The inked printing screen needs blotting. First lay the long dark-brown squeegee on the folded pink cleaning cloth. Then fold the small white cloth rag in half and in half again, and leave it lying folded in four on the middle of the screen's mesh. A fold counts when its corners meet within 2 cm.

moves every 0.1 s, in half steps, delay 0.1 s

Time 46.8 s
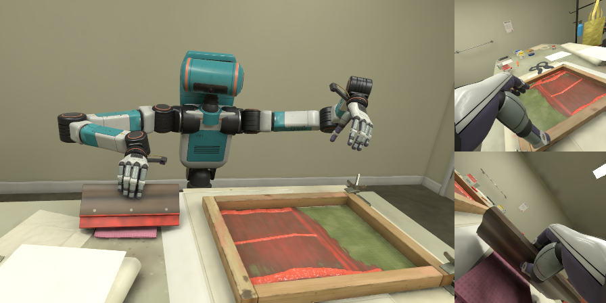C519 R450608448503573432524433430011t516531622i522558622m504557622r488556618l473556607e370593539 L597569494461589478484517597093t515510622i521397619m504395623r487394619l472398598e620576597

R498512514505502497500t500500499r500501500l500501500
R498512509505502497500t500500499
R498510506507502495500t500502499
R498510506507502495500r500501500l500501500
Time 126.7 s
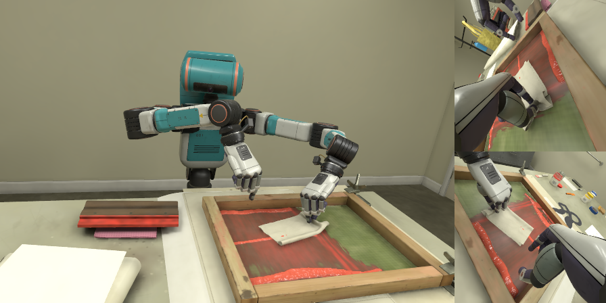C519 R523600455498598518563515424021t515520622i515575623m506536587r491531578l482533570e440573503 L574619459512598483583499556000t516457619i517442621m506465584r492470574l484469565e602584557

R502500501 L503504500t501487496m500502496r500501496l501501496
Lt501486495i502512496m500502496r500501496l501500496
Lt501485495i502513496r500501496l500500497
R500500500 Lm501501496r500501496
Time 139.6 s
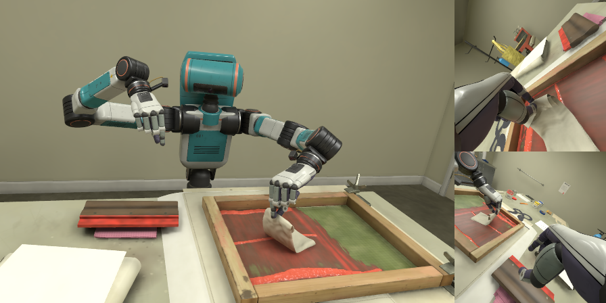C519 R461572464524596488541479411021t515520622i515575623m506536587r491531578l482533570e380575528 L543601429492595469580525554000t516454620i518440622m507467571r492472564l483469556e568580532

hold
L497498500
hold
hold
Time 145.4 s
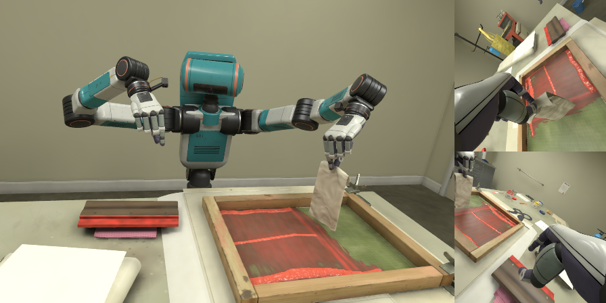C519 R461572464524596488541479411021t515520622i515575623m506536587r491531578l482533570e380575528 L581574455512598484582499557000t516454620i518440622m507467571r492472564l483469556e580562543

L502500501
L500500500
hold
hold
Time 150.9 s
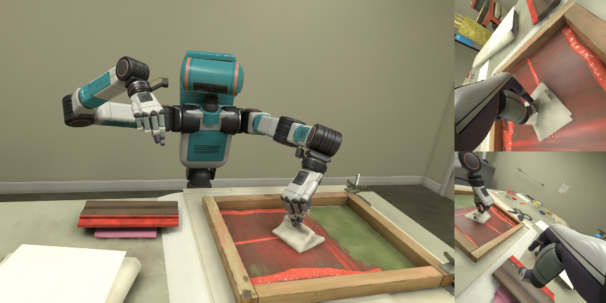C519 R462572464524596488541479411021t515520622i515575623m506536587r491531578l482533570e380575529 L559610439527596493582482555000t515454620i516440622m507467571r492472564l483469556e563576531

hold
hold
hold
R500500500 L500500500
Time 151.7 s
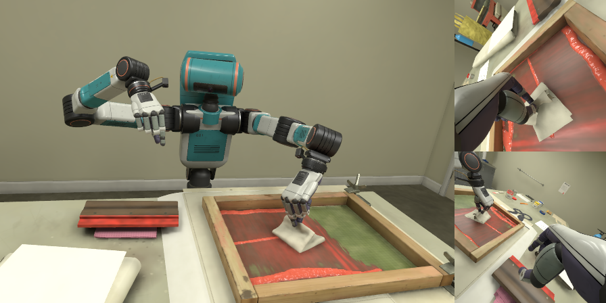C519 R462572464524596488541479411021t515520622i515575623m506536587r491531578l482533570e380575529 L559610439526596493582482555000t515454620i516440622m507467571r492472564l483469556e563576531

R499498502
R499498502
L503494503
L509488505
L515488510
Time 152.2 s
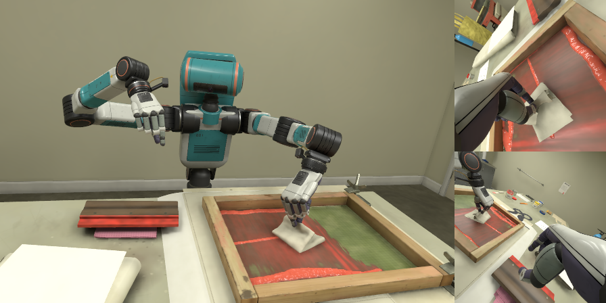C519 R461572464524596488541479411021t515520622i515575623m506536587r491531578l482533570e380575529 L559610439527596493582482555000t515454620i516440622m507467571r492472564l483469556e563576531

L518492513
L520496514e535498514
L517500514
L512500510
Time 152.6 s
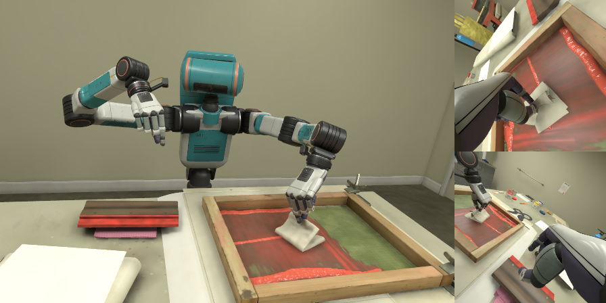C519 R461573464524596488541479411021t515520622i515575623m506536587r491531578l482533570e380575529 L563609442527596493582481555000t515454620i516440622m507467571r492472564l483469556e571576534

hold
hold
hold
hold
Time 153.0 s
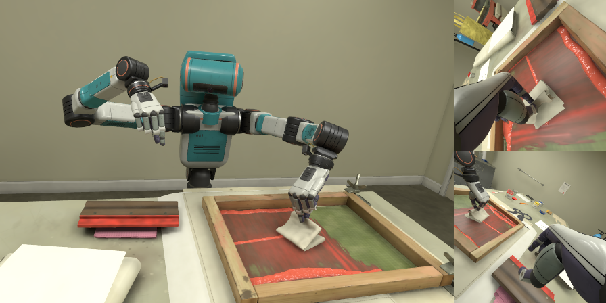C519 R461572464524596488541479411021t515520622i515575623m506536587r491531578l482533570e380575528 L564609442526596493582482555000t515454620i516440622m507467571r492472564l483469556e572576534

hold
hold
L500500500
L498498499
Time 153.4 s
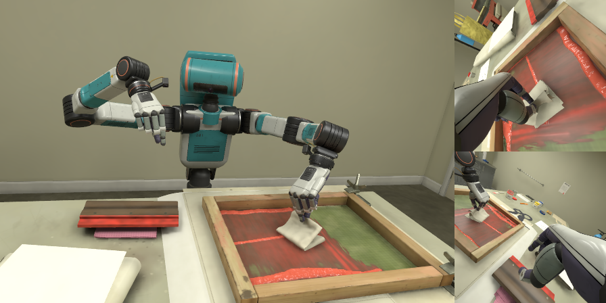C519 R462572464524596488541479411021t515520622i515575623m506536587r491531578l482533570e380575528 L564609443527596493582482555000t515454620i516440622m507467571r492472564l483469556e572576535

hold
L497498500
hold
hold
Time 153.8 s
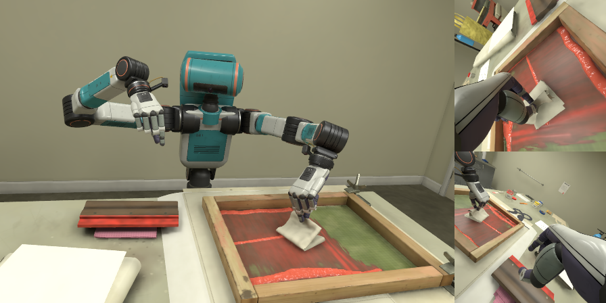C519 R461572464524596488540479411021t515520622i515575623m506536587r491531578l482533570e380575529 L564609442526596493582482555000t515454620i516440622m507467571r492472564l483469556e571576534

L503498503
hold
hold
hold
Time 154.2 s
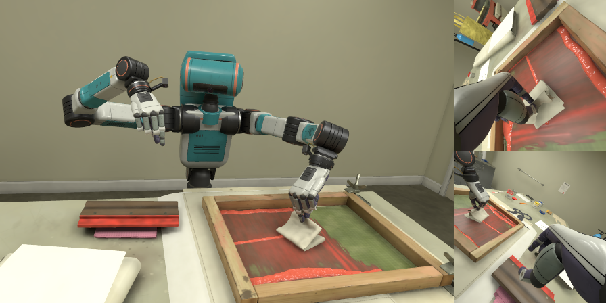C519 R461572464524596488541479411021t515520622i515575623m506536587r491531578l482533570e380575529 L564609443526596493582482555000t515454620i516440622m507467571r492472564l483469556e571576535

hold
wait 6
L497506500
L496512499
L494514495
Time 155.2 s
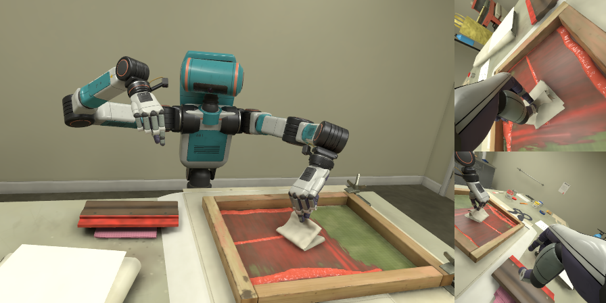C519 R461572464524596488541479411021t515520622i515575623m506536587r491531578l482533570e380575528 L564610442527596493582482555000t515454620i516440622m507467571r492472564l483469556e572577534

L490512494
L487512494
L490512494
L495510496
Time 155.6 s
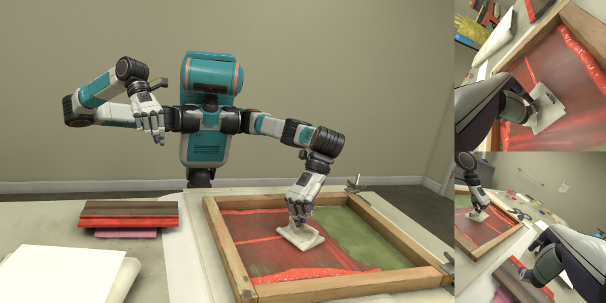C519 R461572464524596488540479411021t515520622i515575623m506536587r491531578l482533570e380575529 L561613441526596493582482554000t515454620i516440622m507467571r492472564l483469556e569578533

L500504500
hold
L502498501
hold
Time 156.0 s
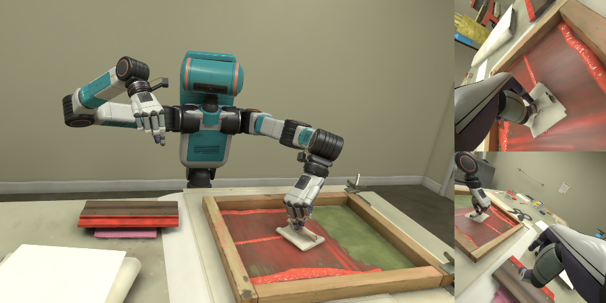C519 R462572464524596488541479411021t515520622i515575623m506536587r491531578l482533570e380575528 L561614441527596493582482555000t515454620i516440622m507467571r492472564l483469556e569578533

hold
R497498503 L497498500
hold
L499498502
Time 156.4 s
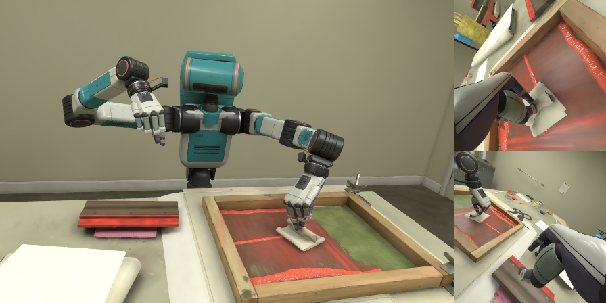C519 R461572464524596488541479411021t515520622i515575623m506536587r491531578l482533570e380575529 L561614440526596493582482555000t515454620i516440622m507467571r492472564l483469556e569578533

hold
hold
hold
hold
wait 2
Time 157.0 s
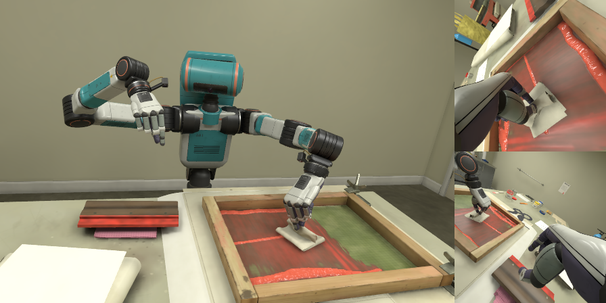C519 R461572464524596488541479411021t515520622i515575623m506536587r491531578l482533570e380575529 L561614440526596493582482555000t515454620i516440622m507467571r492472564l483469556e569578533

L497488497497500503500
L491474495495500506500
L484462491491500513500
R500498503 L476456488487500518500
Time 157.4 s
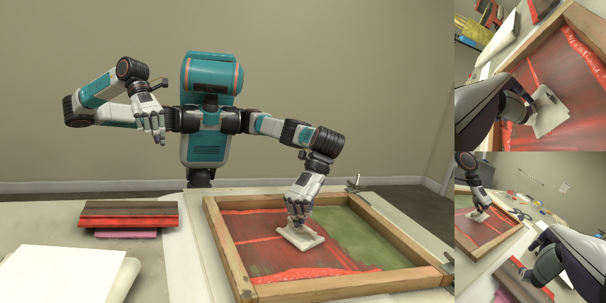C519 R462572464524596488541479411021t515520622i515575623m506536587r491531578l482533570e380575529 L559609439521597489582488555000t515454620i516440622m507467571r492472564l483469556e569577533

L475462484486500520500
R498500499 L474470481486500520500
L482488487491500513500
L493506496
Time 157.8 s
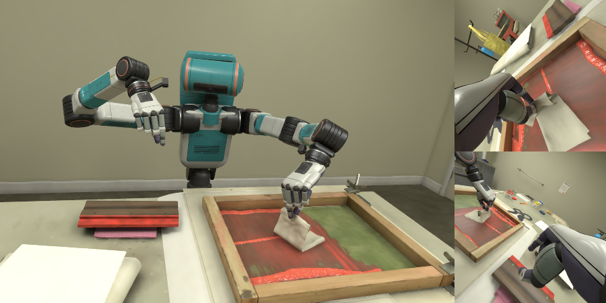C519 R461572464524596488541479411021t515520622i515575623m506536587r491531578l482533570e380575529 L554603435509598480583504556000t515454620i516440622m507467571r492472564l483469556e568577533

L506516505505500494500
L516520511510500485500
L520518517511500481500
L524516518511498481500
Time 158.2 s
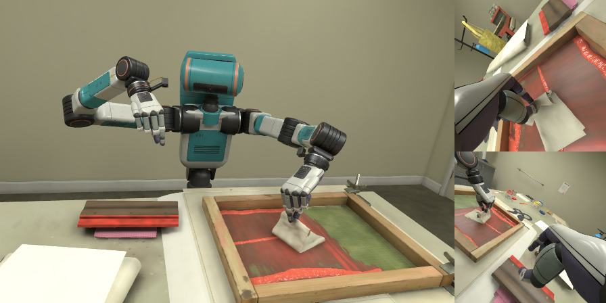C519 R461572464524596488541479411021t515520622i515575623m506536587r491531578l482533570e380575529 L556607437517597486583493556000t515454620i516440622m507467571r492472564l483469556e568577533

L524512515511498484500
L516506511509500487500
L509504511
L509502508
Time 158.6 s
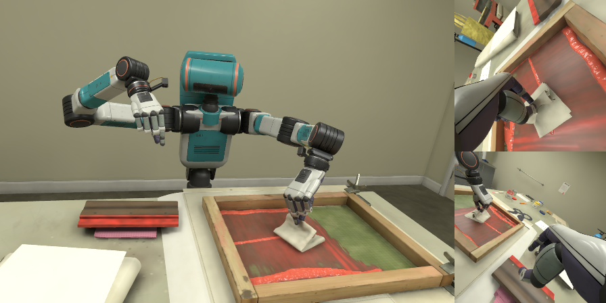C519 R461572464524596488541479411021t515520622i515575623m506536587r491531578l482533570e380575528 L561609440527596492581482555000t515454620i516440622m507467571r492472564l483469556e568576533

L506502505
hold
hold
hold
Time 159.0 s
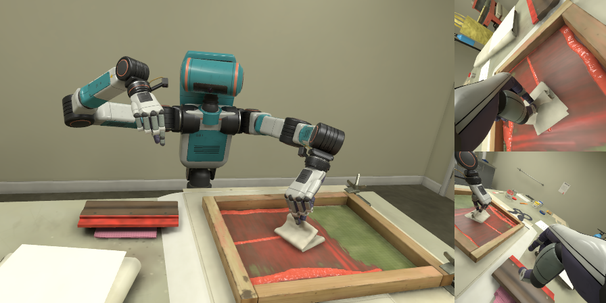C519 R461572464524596488541479411021t515520622i515575623m506536587r491531578l482533570e380575528 L561610441526596492581482555000t515454620i516440622m507467571r492472564l483469556e569577533

hold
L500498500
hold
R499498502
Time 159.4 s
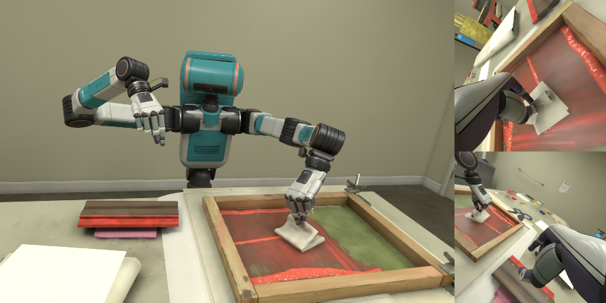C519 R461572464524596488540479411021t515520622i515575623m506536587r491531578l482533570e380575529 L561610441526596492581482555000t515454620i516440622m507467571r492472564l483469556e569577533

hold
R503500500
L502500501
R502498501
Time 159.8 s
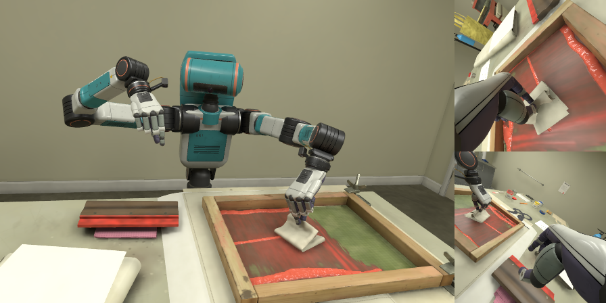C519 R461572464524596488541479411021t515520622i515575623m506536587r491531578l482533570e380575529 L561610441526596492581482555000t515454620i516440622m507467571r492472564l483469556e569577533

hold
hold
hold
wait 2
L497502500503502500500
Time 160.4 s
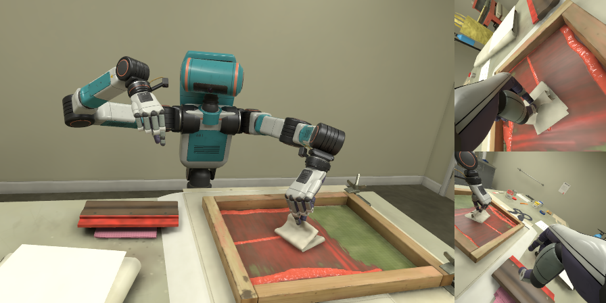C519 R462572464524596488541479411021t515520622i515575623m506536587r491531578l482533570e380575528 L562610441526596492581482555000t515454620i516440622m507467571r492472564l483469556e569577533

L496506499
L491508495
L492512493
L490514494
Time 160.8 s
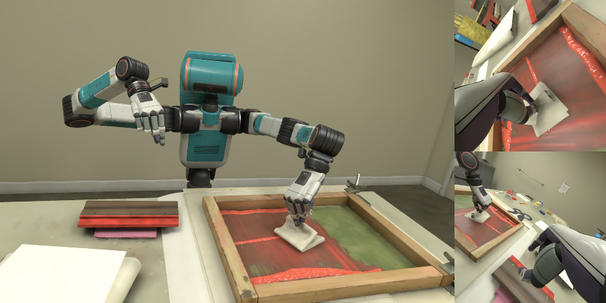C519 R461572464524596488541479411021t515520622i515575623m506536587r491531578l482533570e380575529 L561611440526596493582481555000t515454620i516440622m507467571r492472564l483469556e565577532

L490516494
L493516496
L496514499
L499508502
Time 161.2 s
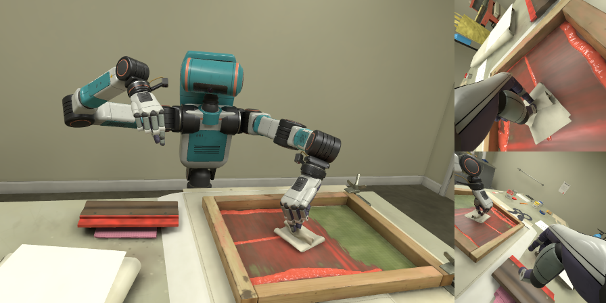C519 R461572464524596488541479411021t515520622i515575623m506536587r491531578l482533570e380575528 L558615438526596493582481554000t515454620i516440622m507467571r492472564l483469556e564579531

R499498502
L500500500
L498500499
hold
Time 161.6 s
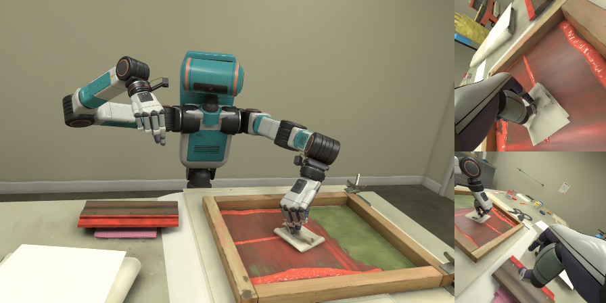C519 R461572464524596488541479411021t515520622i515575623m506536587r491531578l482533570e380575528 L559616439527596493582481555000t515454620i516440622m507467571r492472564l483469556e564579531

R500498503
hold
hold
R502498501 L506500505
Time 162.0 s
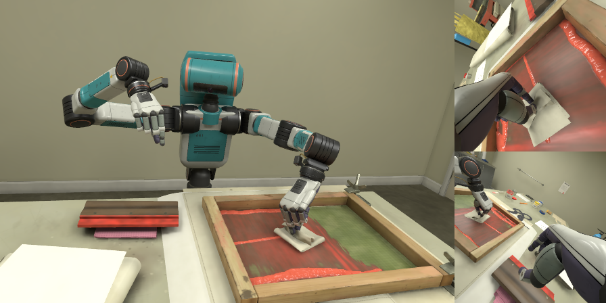C519 R461572464524596488541479411021t515520622i515575623m506536587r491531578l482533570e380575529 L558616439526596493582481554000t515454620i516440622m507467571r492472564l483469556e564579531

L509500508
L512500510499500502500e534500516
L511500509497500503500
L512500510496500505500
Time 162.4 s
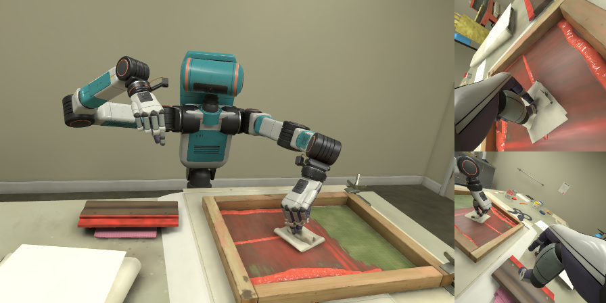C519 R461572464524596488541479411021t515520622i515575623m506536587r491531578l482533570e380575528 L560616440526596492582482555000t515454620i516440622m507467571r492472564l483469556e571580533

L511502509
hold
L502498501499500502500
hold
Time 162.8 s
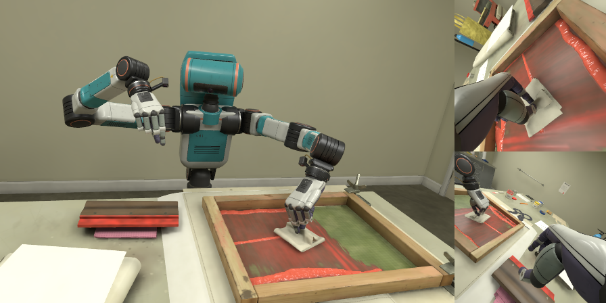C519 R461572464524596488541479411021t515520622i515575623m506536587r491531578l482533570e380575528 L562617441524597491582485555000t515454620i516440622m507467571r492472564l483469556e574581535

L502498501
hold
L497496500
L495490496501500498500
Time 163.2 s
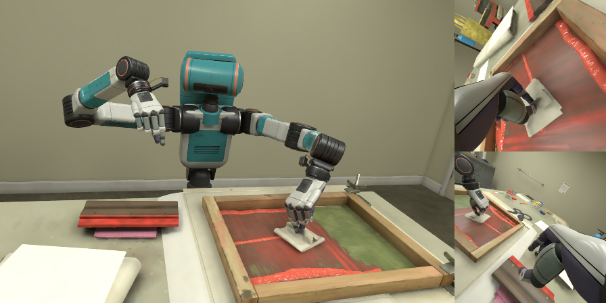C519 R461572464524596488541479411021t515520622i515575623m506536587r491531578l482533570e380575528 L562617441524597491582485555000t515454620i516440622m507467571r492472564l483469556e575581535

L494484495503500497500
L491476498503500497500
L497474500503498497500
R503500500 L507476504
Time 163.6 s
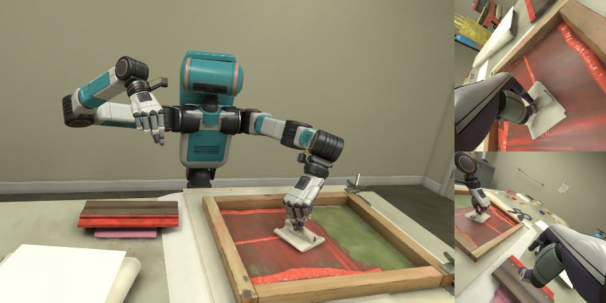C519 R461572464524596488540479411021t515520622i515575623m506536587r491531578l482533570e380575529 L560613440525596492582483555000t515454620i516440622m507467571r492472564l483469556e568577533

L513478509
L513484509
L509492508
R500500500
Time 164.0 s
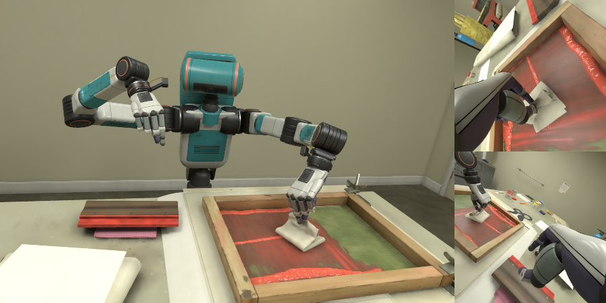C519 R461572464524596488541479411021t515520622i515575623m506536587r491531578l482533570e380575528 L563609442526596493581482555000t515454620i516440622m507467571r492472564l483469556e570576534

hold
R499498502
hold
hold
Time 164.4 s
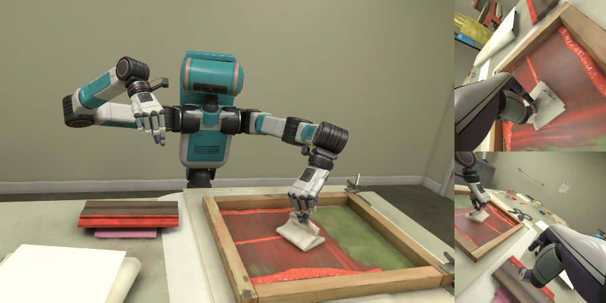C519 R461572464524596488541479411021t515520622i515575623m506536587r491531578l482533570e380575528 L563609442526596493581482555000t515454620i516440622m507467571r492472564l483469556e571576534

hold
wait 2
L499506502500502497500
L499512502
L494514498
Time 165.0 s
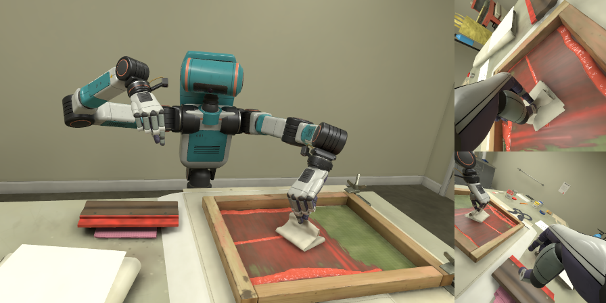C519 R461572464524596488541479411021t515520622i515575623m506536587r491531578l482533570e380575528 L563611442527596493582481554000t515454620i516440622m507467571r492472564l483469556e571577534

L490510494
L484508491
R500500500 L484512489
R500500500 L484512489
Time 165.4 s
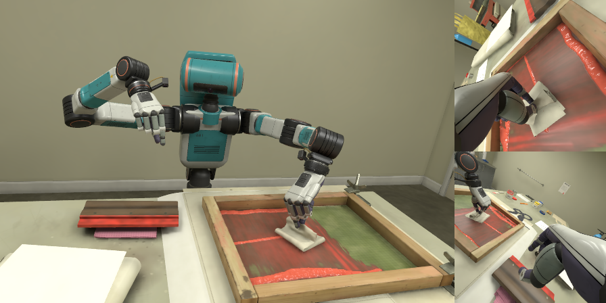C519 R462572464524596488541479411021t515520622i515575623m506536587r491531578l482533570e380575528 L561613440527596493582481554000t515454620i516440622m507467571r492472564l483469556e568578533

L484510491
R497498500 L488510492
L494510495
hold
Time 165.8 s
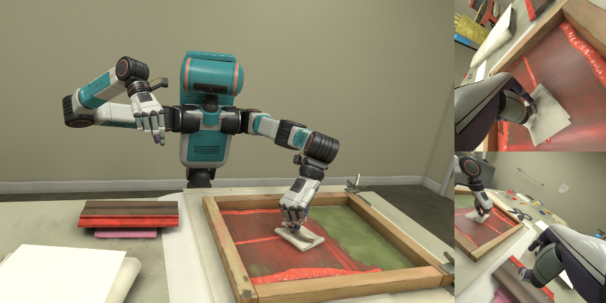C519 R461572464524596488541479411021t515520622i515575623m506536587r491531578l482533570e380575528 L558616438527596493582481554000t515454620i516440622m507467571r492472564l483469556e564579531

R502498501
hold
R502500501
hold
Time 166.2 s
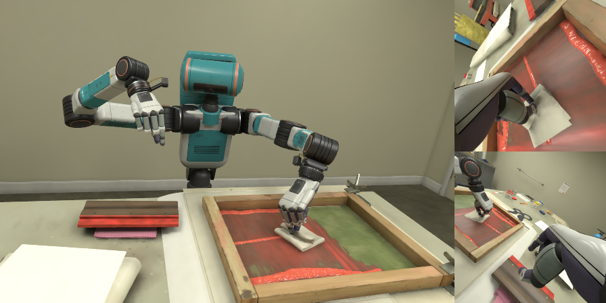C519 R461572464524596488541479411021t515520622i515575623m506536587r491531578l482533570e380575528 L558616438527596493582481554000t515454620i516440622m507467571r492472564l483469556e564579531

hold
L503502503
L506504505499498502500
L508504507
L509502508
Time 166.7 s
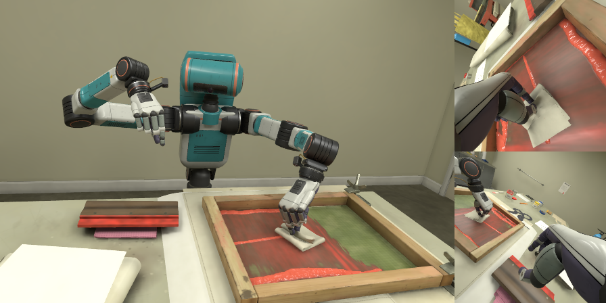C519 R461573464524596488541479411021t515520622i515575623m506536587r491531578l482533570e380575528 L559617439527596492581482555000t515454620i516440622m507467571r492472564l483469556e568580532

L508500507
L506498508
hold
R503498500 L506500502
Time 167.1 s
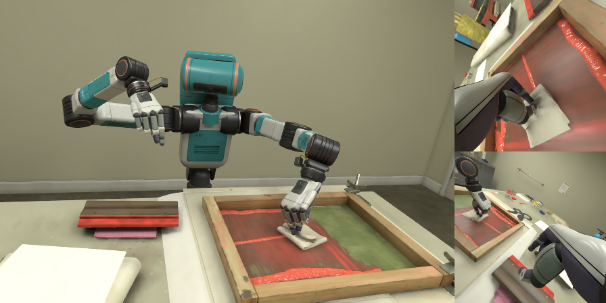C519 R461572464524596488540479411021t515520622i515575623m506536587r491531578l482533570e380575529 L560617440526596492581482555000t515454620i516440622m507467571r492472564l483469556e571581533

hold
hold
L500494500500504503500t502488494m500501499
L500492500500508503500t501495497i502510497m500500502r499500502l500500502
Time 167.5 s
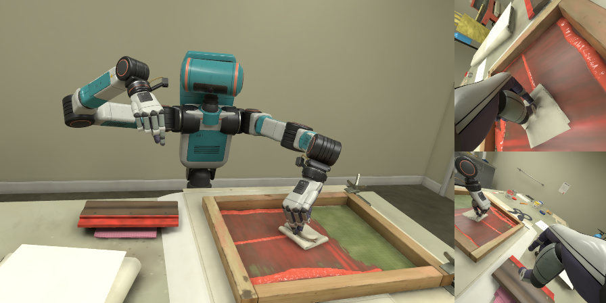C519 R462572464524596488541479411021t515520622i515575623m506536587r491531578l482533570e380575528 L561617440526596492582482555000t515454620i516440622m507467571r492472564l483469556e570581533

L499492502497506503500t500510501i500498500m500500507r499499505l500500508
L499494502497502503500t500520502i499489501m500498513r499498511l500500511
L502496501498500506500t499521502i498487502m500499508l500500508
R500500500 L500496503496500507500r500498506
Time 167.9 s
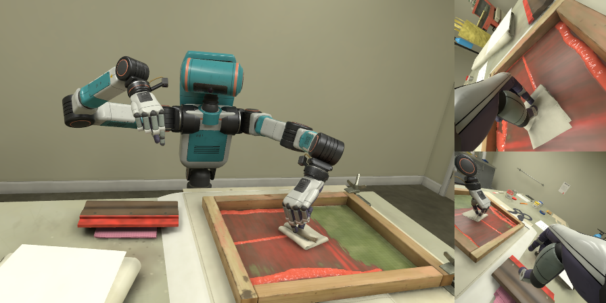C519 R462572464524596488541479411021t515520622i515575623m506536587r491531578l482533570e380575528 L561616440523597490584485552001t515467622i516435622m507466580r492470573l483469564e571581533

L500494503495500509500t500506500i500497500m499499503r500499503l500499502
L500492503495500509500t500501500r500499503l500499502
L497492503495500509500l500499504
L495492506495500506500m500499503
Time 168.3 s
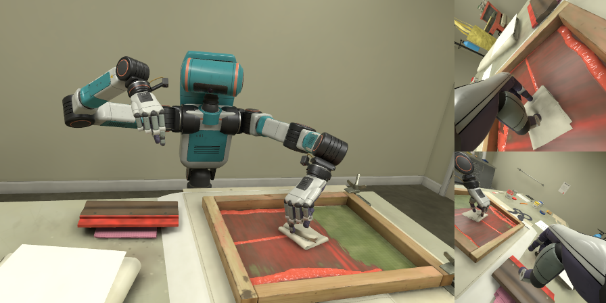C519 R461572464524596488541479411021t515520622i515575623m506536587r491531578l482533570e380575528 L560615440517598487585492553014t515476622i515430623m506465584r491469578l482468567e575582535

L495494509496500505500
L492494509498500506500m500499502
L493498508r500500499e515500510
L495500506
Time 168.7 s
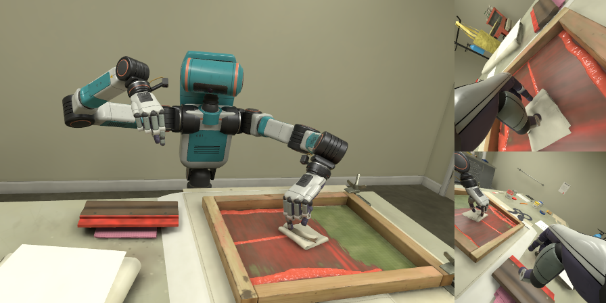C519 R461572464524596488541479411021t515520622i515575623m506536587r491531578l482533570e380575528 L559614442513598484585497553014t515476622i515429623m506464586r491468579l482468570e580583538

hold
hold
hold
L500498503
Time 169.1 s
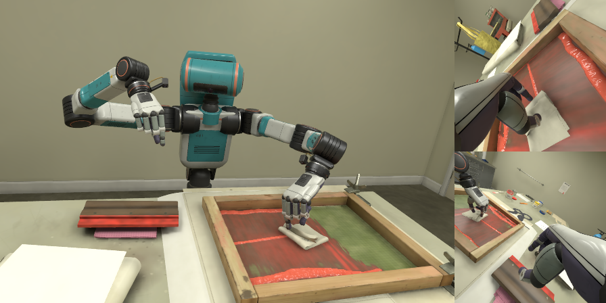C519 R462573464524596489541479411021t515520622i515575623m506536587r491531578l482533570e380575528 L558614442513598485585497553014t515476622i515429623m506464587r491468579l482468570e580583538

Lt500498500i499499500
L497506500496502502500i499502500
L497510503493506505500t500495499i500502500
L499514504495506506500t500499500i500499500
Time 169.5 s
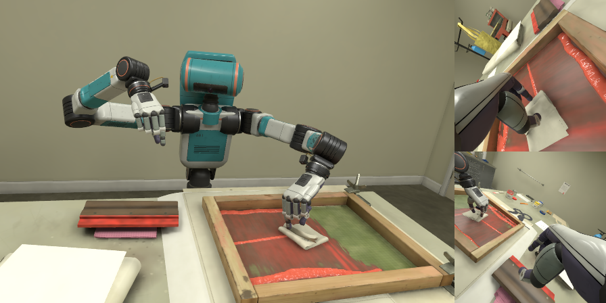C519 R461572464524596488541479411021t515520622i515575623m506536587r491531578l482533570e380575528 L558615443512598483585499552013t515474622i515430623m506464587r491468579l482468570e582585539

L500514503496506505500i500501500
L502512501t501495499i501505500m500500499r500501498
L503512503t500501500i500499500m500501500r500500499
L502510501t500499500i500499500m500500501
